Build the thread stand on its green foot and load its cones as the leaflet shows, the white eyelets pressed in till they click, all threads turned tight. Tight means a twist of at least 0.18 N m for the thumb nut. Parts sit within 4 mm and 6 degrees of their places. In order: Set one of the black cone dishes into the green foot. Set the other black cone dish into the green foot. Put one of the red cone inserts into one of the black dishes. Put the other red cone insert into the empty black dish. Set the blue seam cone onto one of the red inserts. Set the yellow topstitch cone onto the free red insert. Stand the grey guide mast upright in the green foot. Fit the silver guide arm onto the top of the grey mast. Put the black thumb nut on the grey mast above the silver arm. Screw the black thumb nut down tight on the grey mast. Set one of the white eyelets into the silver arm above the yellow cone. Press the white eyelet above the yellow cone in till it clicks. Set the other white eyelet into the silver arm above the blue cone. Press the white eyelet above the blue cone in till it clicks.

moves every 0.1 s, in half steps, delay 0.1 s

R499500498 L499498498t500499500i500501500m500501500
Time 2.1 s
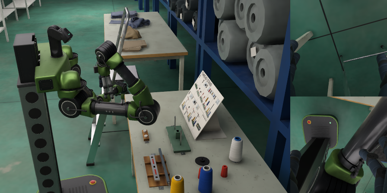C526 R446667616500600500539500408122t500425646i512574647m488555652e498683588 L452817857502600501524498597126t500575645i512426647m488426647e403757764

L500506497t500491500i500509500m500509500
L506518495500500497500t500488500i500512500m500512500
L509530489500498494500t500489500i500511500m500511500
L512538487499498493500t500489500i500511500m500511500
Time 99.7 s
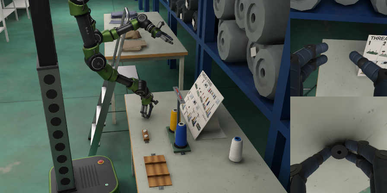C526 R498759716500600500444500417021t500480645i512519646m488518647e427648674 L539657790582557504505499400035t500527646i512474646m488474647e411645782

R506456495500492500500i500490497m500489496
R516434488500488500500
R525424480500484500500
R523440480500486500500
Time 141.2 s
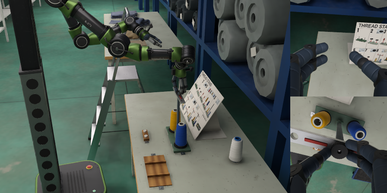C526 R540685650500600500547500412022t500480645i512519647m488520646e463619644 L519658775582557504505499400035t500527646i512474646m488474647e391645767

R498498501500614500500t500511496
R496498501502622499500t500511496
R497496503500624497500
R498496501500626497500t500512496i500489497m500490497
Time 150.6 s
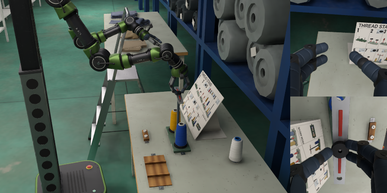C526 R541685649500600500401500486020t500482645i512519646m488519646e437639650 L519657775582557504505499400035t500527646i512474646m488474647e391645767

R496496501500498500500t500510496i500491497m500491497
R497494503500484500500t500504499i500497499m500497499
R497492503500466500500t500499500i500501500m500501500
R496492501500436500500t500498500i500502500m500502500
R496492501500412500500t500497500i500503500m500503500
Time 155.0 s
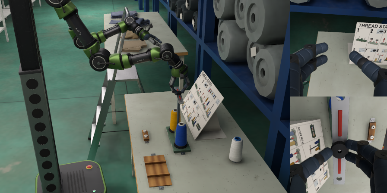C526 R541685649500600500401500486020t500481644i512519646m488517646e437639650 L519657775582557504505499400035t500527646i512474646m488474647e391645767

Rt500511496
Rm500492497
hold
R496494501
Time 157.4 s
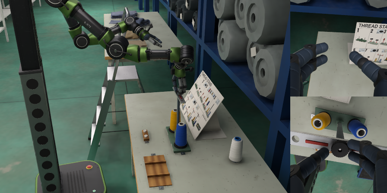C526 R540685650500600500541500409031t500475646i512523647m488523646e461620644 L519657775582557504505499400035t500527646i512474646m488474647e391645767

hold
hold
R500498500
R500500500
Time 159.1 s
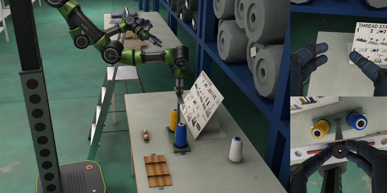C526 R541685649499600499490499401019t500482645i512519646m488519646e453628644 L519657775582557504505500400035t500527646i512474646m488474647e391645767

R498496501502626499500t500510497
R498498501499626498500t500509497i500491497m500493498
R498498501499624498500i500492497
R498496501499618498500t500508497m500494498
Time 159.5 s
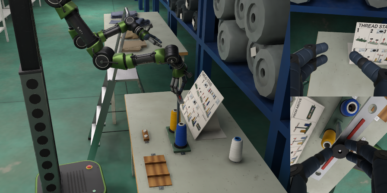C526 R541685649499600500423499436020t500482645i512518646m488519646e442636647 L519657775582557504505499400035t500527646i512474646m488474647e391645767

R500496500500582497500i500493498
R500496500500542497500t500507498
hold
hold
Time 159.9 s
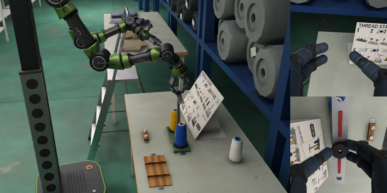C526 R541685649500600500401500485020t500482645i512518646m488519646e438639650 L519657775582557504505499400035t500527646i512474646m488474647e391645767

hold
Ri500494498m500495499
Rt500507498
R496496501
R494496502t500506498
Ri500495498m500496498
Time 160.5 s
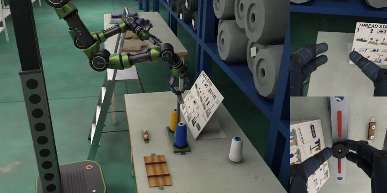C526 R541685649500600500401500486020t500481645i512518646m488519646e437639650 L519657775582557504505499400035t500527646i512474646m488474647e391645767

hold
Rt500505499m500496499
Rt500506498m500495499
Rt500507497i500493498m500494498
R497496500500492500500t500504499i500497499m500497499
R497494500500478500500t500499500i500501500m500500499
R497492500500452500500t500498500i500502500m500502500
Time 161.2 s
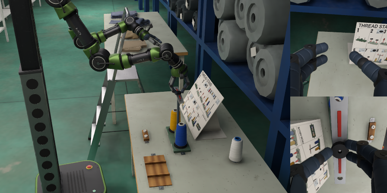C526 R541685649500600500401500485020t500481645i512519646m488519646e437639650 L519657775582557504505499400035t500527646i512474646m488474647e391645767

R496492501500424500500t500497500i500503500m500503500
R496492501500402500500t500497500i500503500m500503500
R497496503500392500500i500502500
R498498501500388500500t500498500m500501500
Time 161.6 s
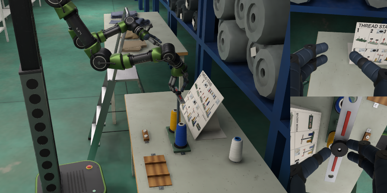C526 R540684650499600500415499448027t500478645i512522647m488522646e440637648 L519657775582557504505499400035t500527646i512474646m488474647e391645767

R498498501502388499500i500501500
R498498501502388499500t500499500
R496498501502388499500t500499500
R496500501500388500500
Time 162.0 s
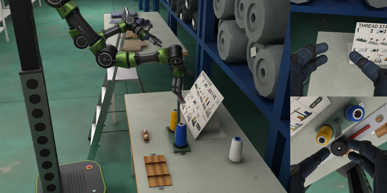C526 R540684650500600499467499406030t500476645i512523647m488523646e448632645 L519657775582557504505499400035t500527646i512474646m488474647e391645767

R496500501501390502500
R497500503501410502500
R497498503501446502500
hold
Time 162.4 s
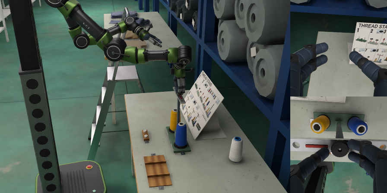C526 R540685650500600500532500405030t500476645i512523647m488523646e460622644 L519657775582557504505500400035t500527646i512474646m488474647e391645767

hold
hold
hold
hold
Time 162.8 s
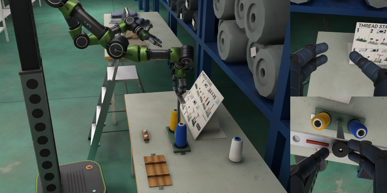C526 R540685650500600500541500409030t500475645i512523647m488523646e461620644 L519657775582557504505499400035t500527646i512474646m488474647e391645767

hold
hold
R497500500
hold
R497498500
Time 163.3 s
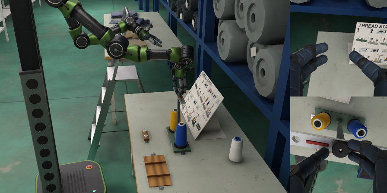C526 R540685650500600500540500409030t500475645i512523647m488523646e462620644 L519657775582557504505499400035t500527646i512474646m488474647e391645767

hold
hold
R496498501500488500500t500505500i500495500m500496500
R496498501500478500500
R497496503499484498500t500505500i500495500
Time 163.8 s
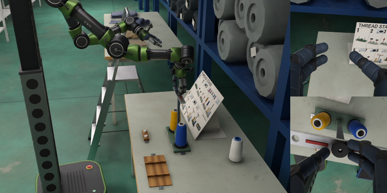C526 R540685650500600500544500410026t500478645i512521647m488521646e462620644 L519657775582557504505499400035t500527646i512474646m488474647e391645767

R498496501499502498500t500501500i500499500m500501501
R498498501499546498500t500512496i500491497m500492498
R497498500500586500500t500522490i500482493m500483494
R497498500500614500500t500525487i500479491m500480492
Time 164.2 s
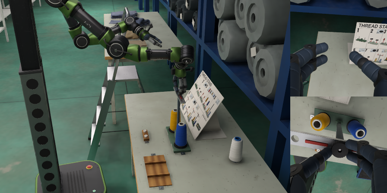C526 R541685650500600499534499406021t500482645i512519647m488520646e462620644 L519658775582557504505499400035t500527646i512474646m488474647e391645767

R497496500502622499500t500521489i500481492m500482493
R498496501502624499500t500520491i500480493
R497496503502626499500
R498496504502626499500t500521491i500480492m500482493
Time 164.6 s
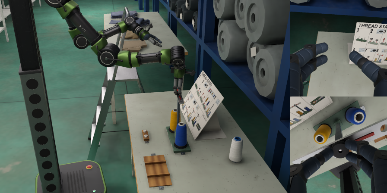C526 R541685649499600499462499408019t500483644i512519646m488519646e450631645 L519657775582557504505500400035t500527646i512474646m488474647e391645767

R498496501500626497500
R498496501500624497500
R498496501500618497500t500520492i500481493m500483494
R498496501500582497500
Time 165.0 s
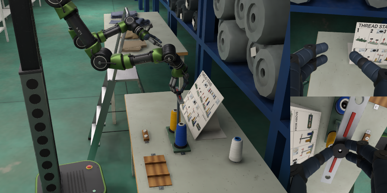C526 R541685649499600500408499460019t500483644i512518646m488518646e440637648 L519657775582557504505499400035t500527646i512474646m488474647e391645767

Rt500519492i500482493m500484494
Rm500485495
Rt500518492i500484494m500486495
R497496500500502500500
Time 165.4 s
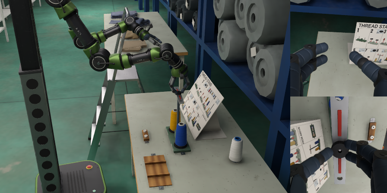C526 R541685649500600500401500486019t500482644i512518646m488518646e437639650 L519657775582557504505499400035t500527646i512474646m488474647e391645767

Rt500517493
Rm500487495
R498496501500496500500t500513495i500488496m500490497
R497494503500484500500t500505499i500496499m500496499
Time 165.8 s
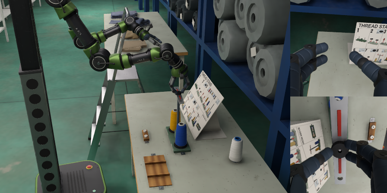C526 R541685649500600500401500486019t500482645i512518646m488518646e437639650 L519657775582557504505499400035t500527646i512474646m488474647e391645767

R496492501500464500500t500499500i500501500m500501500
R496492501500432500500t500498500i500502500m500502500
R496492501500402500500t500497500i500503500m500503500
R497494500500382500500t500498499
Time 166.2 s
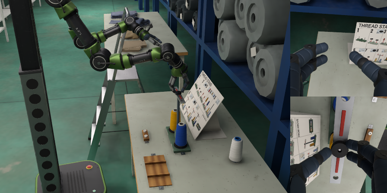C526 R541684650499600500408499460024t500479645i512520647m488521647e438638649 L519657775582557504505499400035t500527646i512474646m488474647e391645767

R497498503502374499500
R498498501502372499500t500499500i500502500m500501500
R498500501502370499500t500498501m500501500
R497500500500370500500
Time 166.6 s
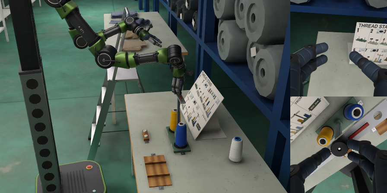C526 R541684650500600499461499408028t500477645i512523647m488522647e446633646 L519657775582557504505499400035t500527646i512474646m488474647e391645767

R496500501501378502500m500501500
R495498504501416502500
R495498504503458500500
hold
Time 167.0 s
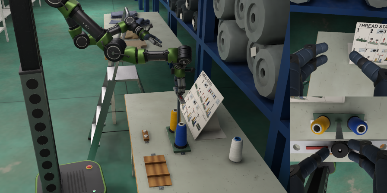C526 R541685650500600500525500403030t500476645i512523647m488523647e458623644 L519658775582557504505499400035t500527646i512474646m488474647e391645767

R497496500500498500500
R497496500
hold
R497498500500498500500t500504500i500495500m500496500
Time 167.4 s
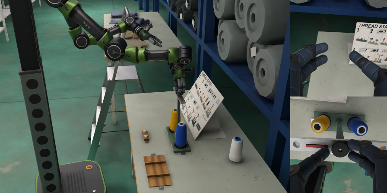C526 R540685650500600500528500404030t500476645i512523647m488523647e459622644 L519657775582557504505499400035t500527646i512474646m488474647e391645767

R497498500500488500500t500505500m500495500
R497498500500480500500t500505500i500494500m500495500
R496498501500486500500t500503499i500497499m500497499
R496498501500502500500t500512495i500490496m500491497
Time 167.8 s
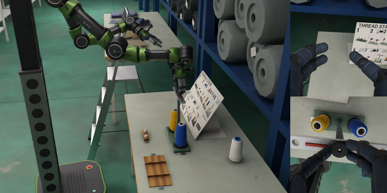C526 R540685650500600500535500406023t500479646i512520647m488520647e460621644 L519657775582557504505499400035t500527646i512474646m488474647e391645767

R497498500500538500500t500520491i500484494m500485494
R498498501499572498500t500521491i500484494m500484494
R498498501500596500500t500521490i500483493m500482493
R498496501500602500500i500482493
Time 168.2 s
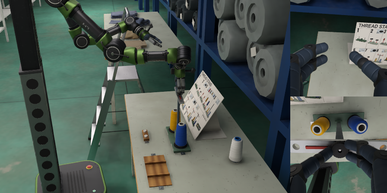C526 R541685650500600499509499400019t500482644i512518646m488519646e457624644 L519657775582557504505499400035t500527646i512474646m488474647e391645767

R498496501502604499500
R498496501500598497500t500521491m500481493
R497496503500568497500
R497496503502534499500
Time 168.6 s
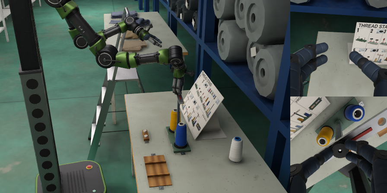C526 R541685650500600500450500413019t500482644i512518646m488519646e447632645 L519657775582557504505499400035t500527646i512474646m488474647e391645767

hold
R497496500500502500500
hold
R497496500500506500500
R497496500500538500500
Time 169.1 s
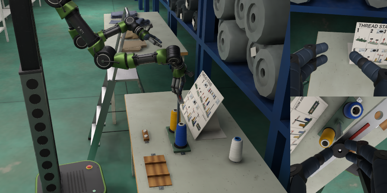C526 R541685650500600500443500418019t500482644i512518646m488519646e445634646 L519657775582557504505499400035t500527646i512474646m488474647e391645767

R497496500498572501500t500520491m500482493
R497496500499598498500
R497496500499600498500
R498496501500572497500
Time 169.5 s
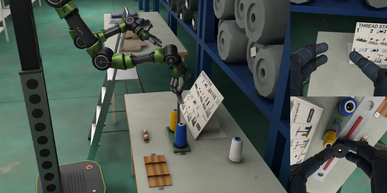C526 R541685649499600500418499443019t500482644i512518646m488518646e441637648 L519657775582557504505500400035t500527646i512474646m488474647e391645767

R498496501
hold
hold
hold
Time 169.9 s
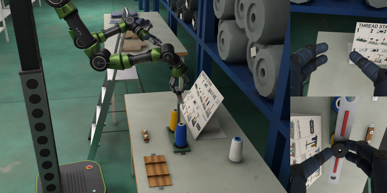C526 R541685649500600500405500470018t500482644i512518646m488518646e438638649 L519657775582557504505499400035t500527646i512474646m488474647e391645767

Rt500519492m500483493
hold
R496496501
R493494501
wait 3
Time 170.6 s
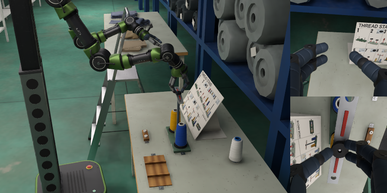C526 R541685649500600500405500470018t500482644i512517646m488518646e438639650 L519658775582557504505499400035t500527646i512474646m488474647e391645767

R497494500500486500500t500515494i500487495m500487495
R497492503500466500500t500505499i500496499m500496499
R496490501498434501500t500499500i500501500m500501500
R497490503500406500500t500498500i500502500m500502500
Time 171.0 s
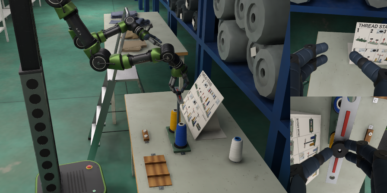C526 R541685649500600500407500462020t500481644i512518646m488518646e438638649 L519657775582557504505499400035t500527646i512474646m488474647e391645767

R497494503500388500500t500498500i500502500m500503500
R498500501502382499500
R496502501500380500500i500502500
R497502500501386502500
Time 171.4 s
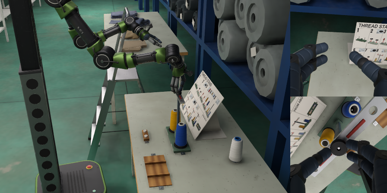C526 R540684650500600499447499415025t500479645i512521647m488521646e445634646 L519657775582557504505499400035t500527646i512474646m488474647e391645767

R497500503503420500500t500499500i500502500
R497498503503460500500t500498500m500501500
hold
Rt500498501m500501500
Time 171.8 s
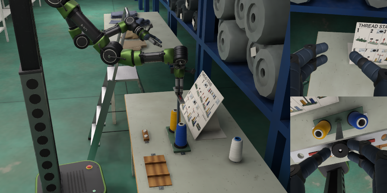C526 R540685650500600500497500400027t500478645i512523647m488522646e454628644 L519658775582557504505499400035t500527646i512474646m488474647e391645767

hold
hold
Rt500499500
R500500500
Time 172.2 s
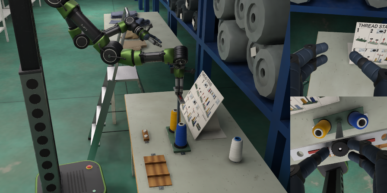C526 R540685650500600500497500400030t500476646i512523647m488523646e454627644 L519657775582557504505499400035t500527646i512474646m488474647e391645767

hold
hold
hold
R497498500500488500500t500504500i500496500m500496500
R496498501500478500500t500505500i500495500m500495500
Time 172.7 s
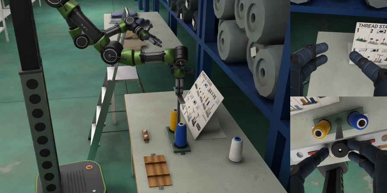C526 R541685650500600500497500400030t500475645i512523647m488523646e454627644 L519657775582557504505499400035t500527646i512474646m488474647e391645767

R498498501500484500500t500505500i500495500
R498498501499504498500t500503499i500498499
R498498501499548498500t500513495i500489496m500491497
R497498500500588500500t500522490i500482493m500484494
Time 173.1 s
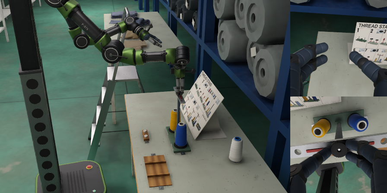C526 R541685650500600500505500400023t500479646i512520647m488519646e455626644 L519658775582557504505499400035t500527646i512474646m488474647e391645767

R497496500500616500500t500522489i500480492m500483493
R498496501502620499500t500522490i500480492m500482493
R500496503500586497500t500521491
R500496503502546499500
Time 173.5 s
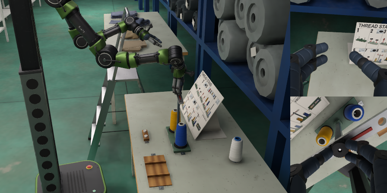C526 R541685649499600499448499415019t500482644i512519646m488517646e446633646 L519657775582557504505500400035t500527646i512474646m488474647e391645767

hold
hold
hold
R497496500499498498500t500516494i500484495m500486495
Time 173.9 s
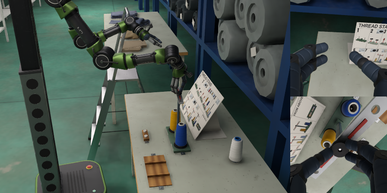C526 R541685650500600500432500426019t500482644i512519646m488517646e443635647 L519657775582557504505499400035t500527646i512474646m488474647e391645767

R497492500499494498500t500505498i500495498m500495498
R492478499500498500500t500499500i500501500m500501500
R480464502500506500500t500498500i500502500m500502500
R447476504t500497500i500503500m500504500
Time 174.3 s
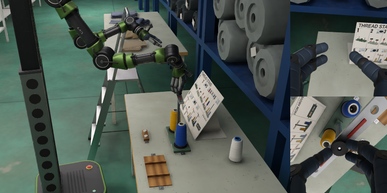C526 R541683650500600500434500425020t500481644i512520646m488518646e443635647 L519658775582557504505499400035t500527646i512474646m488474647e391645767

R412508506t500492500i500508500m500509500
R391542506500502500500t500492501
R389562504m500506500
R398578505t500497501
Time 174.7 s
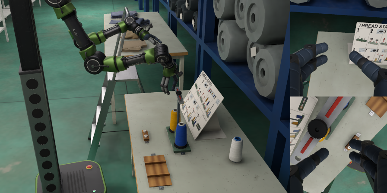C526 R526685650500600500432500427035t500474645i512527646m488526646e431642648 L519657775582557504505499400035t500527646i512474646m488474647e391645767

R405588504
R413598504500502500500t500499500
R422604505t500499500
R430610505
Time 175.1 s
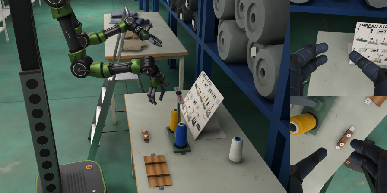C526 R510701651500600500431500427039t500472645i512528646m488528646e413647650 L519657775582557504505499400035t500527646i512474646m488474647e391645767

R439612503
R446616502
R456620501
R466624501
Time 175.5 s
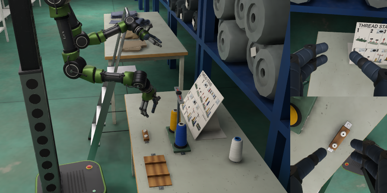C526 R500722652500600500431500428039t500471645i512528646m488528646e404649651 L519657775582557504505499400035t500527646i512474646m488474647e391645767

R474624501
R482612500
R489592499
R493558498
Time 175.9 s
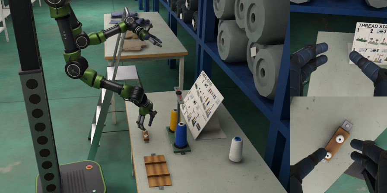C526 R495743652500600500431500428039t500471645i512528646m488528646e406649651 L519657775582557504505499400035t500527646i512474646m488474647e391645767

R497526500
hold
hold
hold
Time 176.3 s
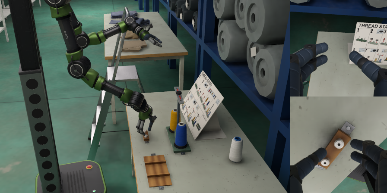C526 R495749652500600500431500428039t500471645i512528646m488528646e409648650 L519657775582557504505499400035t500527646i512474646m488474647e391645767

R500510500t500504500i500496500m500497500
R500522500i500495500m500496500
R500528500t500504500
R500526500t500504500i500495500m500496500
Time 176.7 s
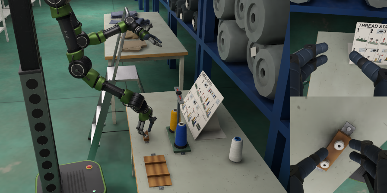C526 R495751652500600500431500428033t500474645i512524646m488525646e411648650 L519657775582557504505499400035t500527646i512474646m488474647e391645767

R497520500t500504500i500495500m500496500
R498512501t500504500
Rt500504500i500495500m500496500
Rt500504500i500495500m500496500
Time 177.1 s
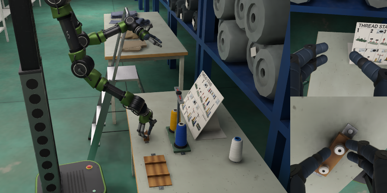C526 R495755652500600500431500428024t500479645i512519646m488521646e414647649 L519657775582557504505499400035t500527646i512474646m488474647e391645767

Rt500504500
Rt500504500i500495500m500496500
Rt500504500i500495500
Rt500504500i500495500m500496500
